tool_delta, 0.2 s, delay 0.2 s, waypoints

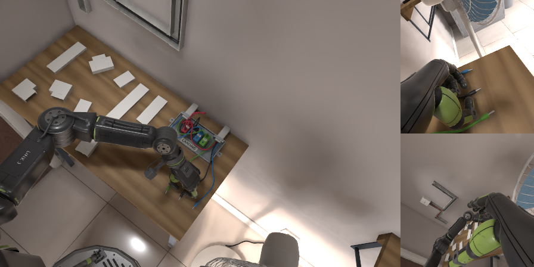R 37 660 -73, -68 1 73, 73 1 68, 96, tips 15 -12 123, 21 106 124, 4 106 125, -13 107 122, -28 104 102. L 50 1022 256, -13 98 -17, -86 -3 51, 8, tips 17 -31 107, 18 -63 108, 6 -43 74, -10 -40 66, -21 -39 59. Base. Camera 1043, 10 90 41, 99 -11 0

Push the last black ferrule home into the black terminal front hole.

R500499501500500500500 L501499502500500500501t500501500i500500500m500500500r500500500l500500499 B500500500
